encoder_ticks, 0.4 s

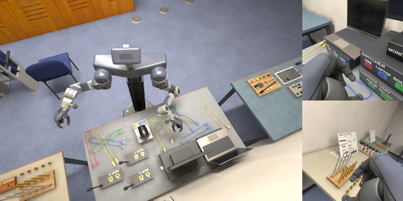R joints 91 68 -44 121 49 -92 53, 411 -470 429, 47 -3 -88, 61 -72 34, 16, tips 15 25 125, 15 69 126, 7 44 74, -10 40 66, -21 39 59. L joints 91 32 -99 126 -17 -98 106, 422 361 199, 54 5 -84, -8 -99 -10, 15, tips 15 -26 124, 15 -68 125, 6 -43 74, -10 -40 66, -22 -39 60. Torso joints 664. Base. Camera 734 128 1477, -43 1 -90, 4 100 0
3087,2827,1546,3424,2601,998,2649,16,15,25,125,15,69,126,7,44,74,-10,40,66,-21,39,59,3084,2414,916,3481,1860,936,3257,15,15,-26,124,15,-68,125,6,-43,74,-10,-40,66,-22,-39,60,664,0,0,2048

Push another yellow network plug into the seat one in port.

3086,2827,1546,3423,2600,998,2649,16,15,25,125,15,69,125,6,44,73,-10,40,66,-21,39,59,3116,2374,678,3304,1744,980,3615,15,15,-26,124,15,-68,125,6,-44,75,-10,-40,67,-21,-39,60,664,0,0,2048
